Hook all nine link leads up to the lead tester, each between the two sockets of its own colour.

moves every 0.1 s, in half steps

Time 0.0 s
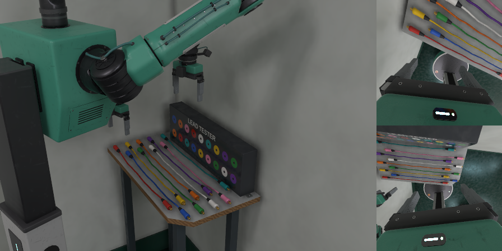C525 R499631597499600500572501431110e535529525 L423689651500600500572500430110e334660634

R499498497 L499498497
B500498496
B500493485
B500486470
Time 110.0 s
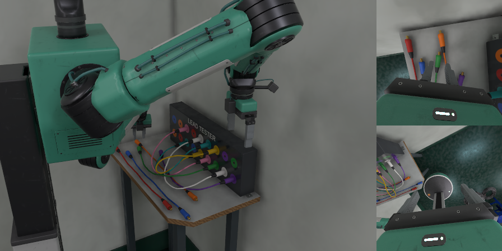C525 R536630513499600500530501405110e534529432 L442713679492594532598501520030e411677575

L496526501
hold
hold
L499500497
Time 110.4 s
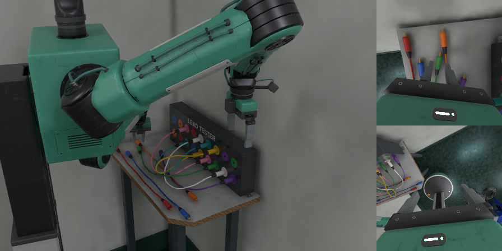C525 R536630513499600500530501405110e534529432 L441716679493595532597500523030e412677575

L499502497
L499518497
L501536498
L501550498499500502500
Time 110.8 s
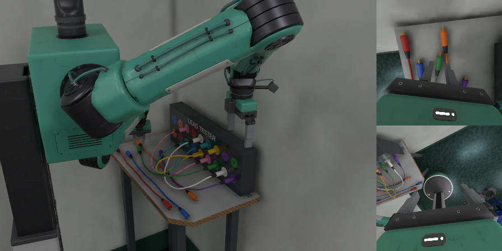C525 R536630513499600500530501405110e534529432 L441719679493595532597500522030e411677574

L499552497
L499542497
L499528497
L498514499
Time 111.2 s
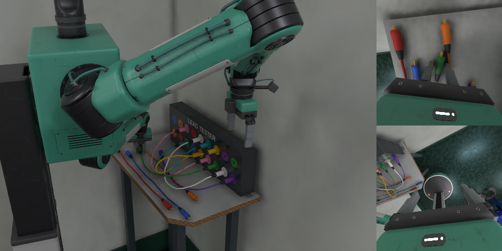C525 R536630513499600500530501405110e534529432 L441729679492595532597501523030e412677574

hold
hold
L499502497498500499470
hold
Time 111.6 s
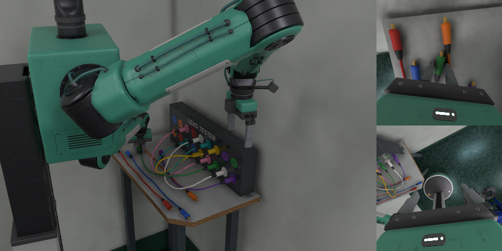C525 R536630512499600500530501405110e534529432 L441730679492594532597500522028e412677574

hold
hold
hold
hold
L497484489
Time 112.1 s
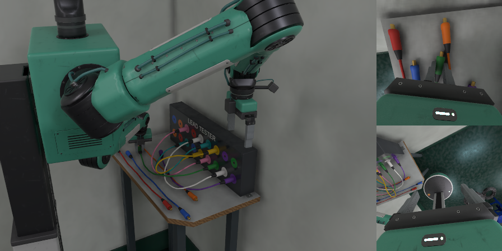C525 R536630513499600500530501405110e534529432 L442730679493595532597500522018e412677574

L498464474499502502500
L501432456500504500500
L504408439500506500500
L506392426500506500500
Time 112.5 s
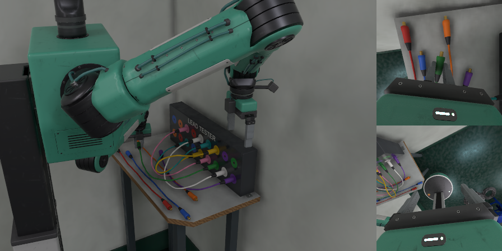C525 R536630513499600500530500405110e534529432 L442718670493595532598500520018e410678567

L508390421500506500500e491498455
L510392419500506500500
L514398416500508500500
L520406408498508499500
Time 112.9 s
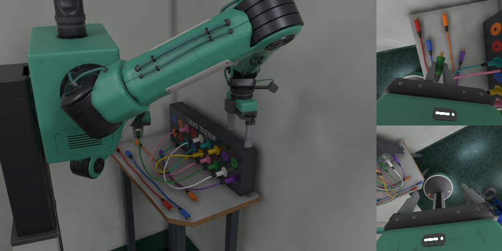C525 R536630513499600500530501405110e534529432 L444696653495594533599500515018e409677557

L530414398498510499500e505496456
L541438389499510502500e476494463
L551466382499510502500e450494472
L562490381498512499500e442494484
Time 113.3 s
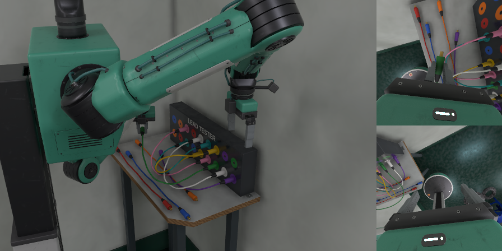C525 R536630512499600500530501405110e534529432 L453682630496594533600501507018e404676548

L570504383499514497500e452494491
L572506384498518499500e469494492
L572502382498524499500e489496488
L577494386498530499500e504500501
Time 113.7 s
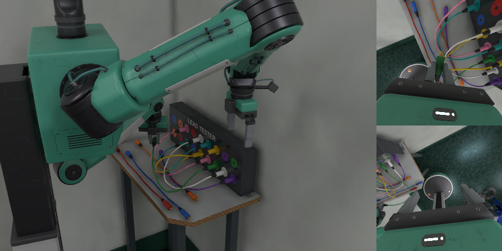C525 R536630513499600500530501405110e534529432 L468683606501594533600501494018e396674545

L588488393498538499500e525506508
L605488418498544499500e557510518
L623492442496548499500e583512528
L634502466498552499500e594510542
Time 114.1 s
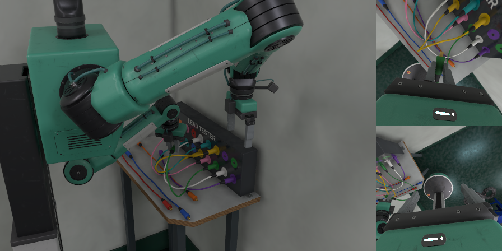C525 R536630512499600500530501405110e534529432 L490681588510595531594501465018e407676549

L638514482499554497500e590506549
L632534493499556497500
L624550499499556497500
L615562502499554497500
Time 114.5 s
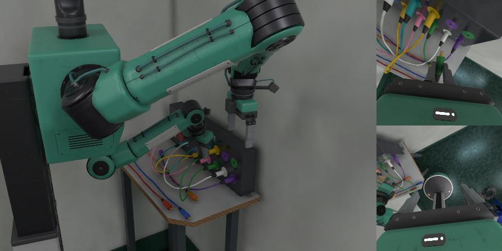C525 R536631512499600500530501405110e534529432 L518688586521595524573501432018e423677559

L605566506499548497500
L578554505499536497500
L551536505499526497500
L522516503
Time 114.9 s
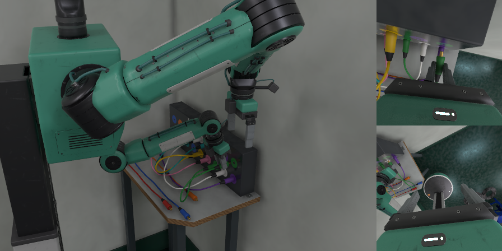C525 R536631513499600500530501405110e534529432 L534698587527595517553500415018e431675568

L506504502500504500500
hold
hold
hold
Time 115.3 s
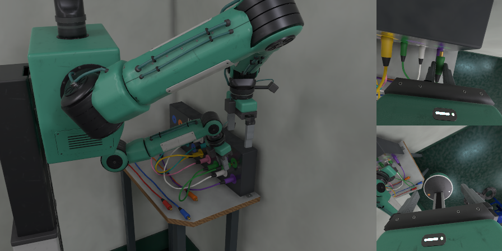C525 R536630512499600500530501405110e534529432 L536699587528595516550500413018e432675568

hold
L497498501
L497498501
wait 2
L499498502501500498500
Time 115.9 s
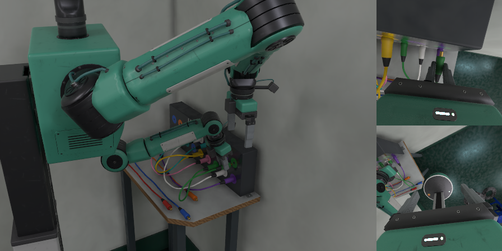C525 R536630512499600500530501405110e534529432 L536700587527595516550500413018e432675568

L503496505
L508496509501500498500
L512496510
L517498512
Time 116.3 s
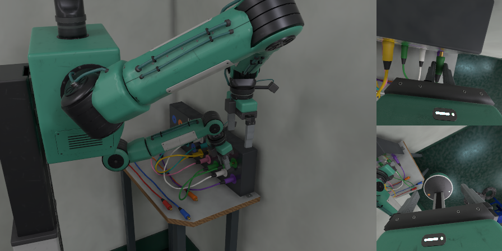C525 R536630512499600500530501405110e534529432 L538699589528594517550500413018e433675569

L521498513
L522498515
L521498515
L521500515
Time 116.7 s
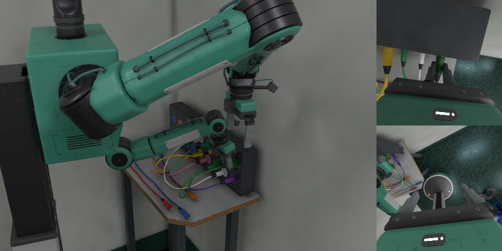C525 R535630512499600500530501405110e534529432 L541699590527595516550500413018e437674570

hold
hold
hold
L508500509
L505500506
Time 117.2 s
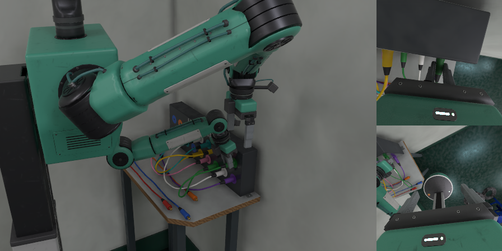C525 R536630512499600500530501405110e534529432 L541699590527595516550500413018e437674570

L499500504
L496500501
hold
hold
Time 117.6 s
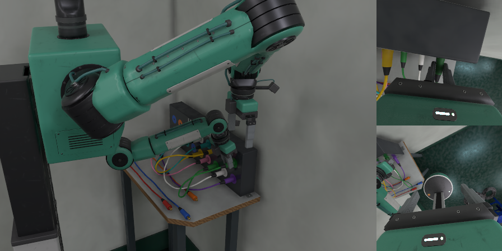C525 R536631512499600500530501405110e534529432 L541699590528595516550500413018e436674570

L496498501501500498512
hold
hold
hold
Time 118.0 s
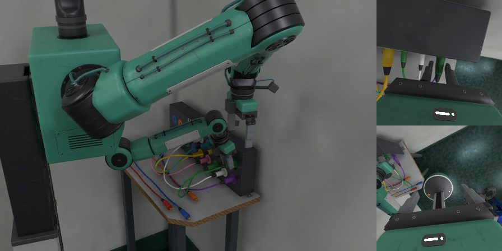C525 R536630512499600500530501405110e534529432 L540699590529594517550500413030e435674570

L498496499
L497482495
L495464494
L482442505498496499500
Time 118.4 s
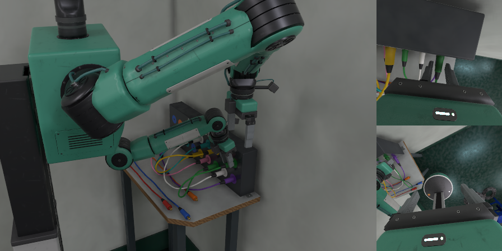C525 R536630512499600500530501405110e534529432 L540696590529594517550500413030e436674570

L466430521497490501500
L440446552495482503500
L421472580491472501500
L411492596489468503500
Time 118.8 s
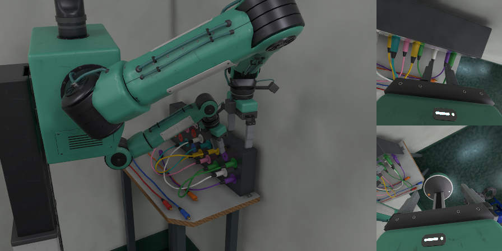C525 R536631512499600500530501405110e534529432 L531685597527595517558498419030e433675572

L413500599491468503500
L415504597491468503500
L416506595491468503500
L415506597491468503500
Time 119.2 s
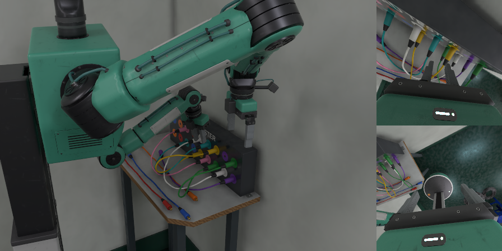C525 R536630513499600500530501405110e534529432 L511686620521597514577492437030e425676576

L416506595491468501500
L416506595491468501500
L415508597491468503500
L418508596491468503500
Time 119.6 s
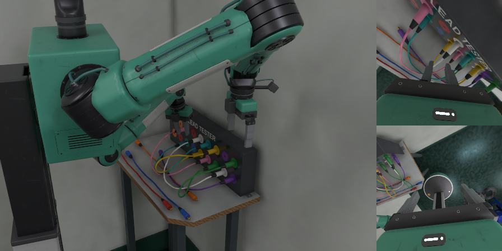C525 R536630513499600500530501405110e534529432 L493687641517598511590489458030e420676581

L418510596491468503500
L418514596491466503500
L418520596491464503500
L428542584491464503500
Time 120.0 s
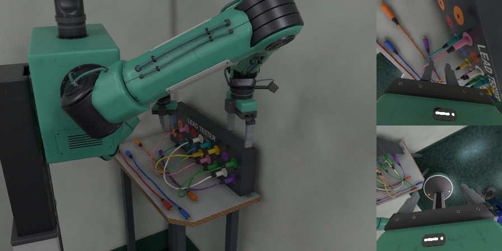C525 R536630513499600500530501405110e534529432 L476691661513599507598489482030e418675589

L441568569491466503500
L465594539491468503500
L488606511492470504500
L502588494495478503500
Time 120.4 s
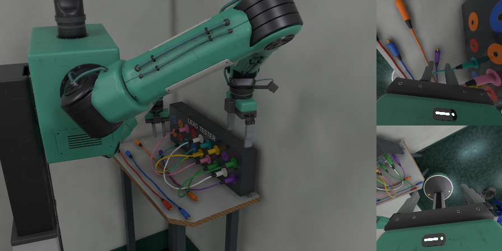C525 R536630513499600500530501405110e534529432 L468709671510600501599490507030e418675590

L505556491499488502500
L502526492
L499508496500498500500
hold
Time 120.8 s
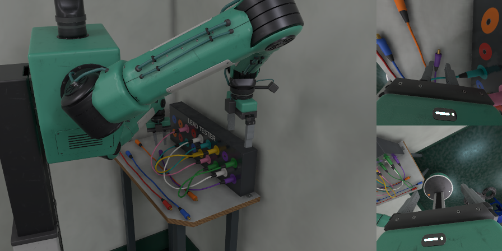C525 R536631513499600500530501405110e534529432 L468717670509600501599491512030e419675588

hold
hold
hold
L501496498
hold
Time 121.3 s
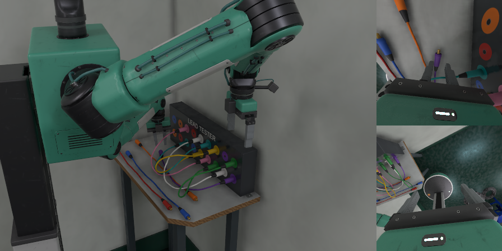C525 R536630513499600500530501405110e534529432 L469717670509600501599491513030e420675588

L499496497
hold
hold
L499498497
L499508497
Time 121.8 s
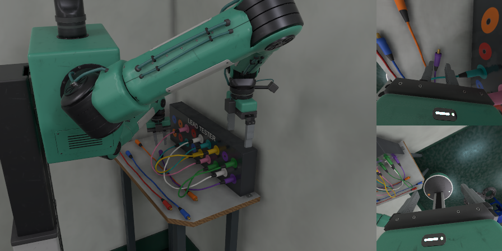C525 R536630513499600500530501405110e534529432 L469717670509600501599491513030e420675588

L497526495
L497542495502498501500
L497548497
L497542497
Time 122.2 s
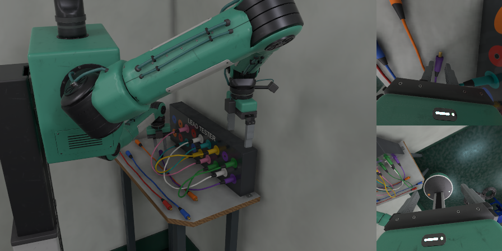C525 R536630513499600500530501405110e534529432 L468726670508600501599492514030e419675587

L499532497
L499518497
L499506497
hold
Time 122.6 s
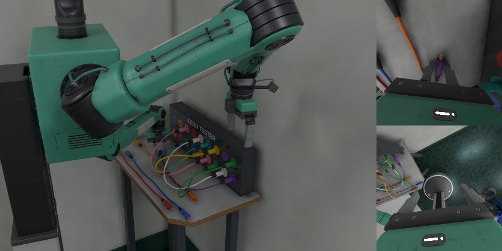C525 R536630513499600500530501405110e534529432 L468730670508600501599492514030e419675586

L498498499500500500470
hold
hold
hold
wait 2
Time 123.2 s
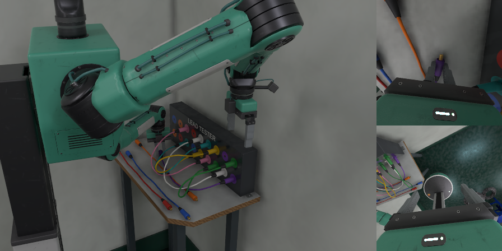C525 R536630513499600500530501405110e534529432 L468730670508600501599492514020e419675586

Le481498515
L500496500e452496533
Le433492546
Le431486552
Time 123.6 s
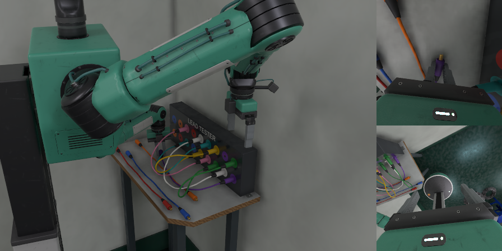C525 R536631513499600500530501405110e534529432 L469730670508600502599492514020e410675592

Le433480554
L498498499e436474558
Le441470561
Le445466562
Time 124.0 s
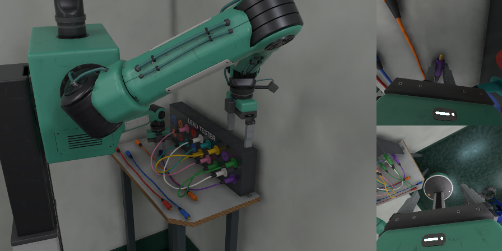C525 R536631513499600500530501405110e534529432 L468730670508600502599492514020e397669604

Le450460566
L498496499501498498500e456456566
Le462452568
Le470448570
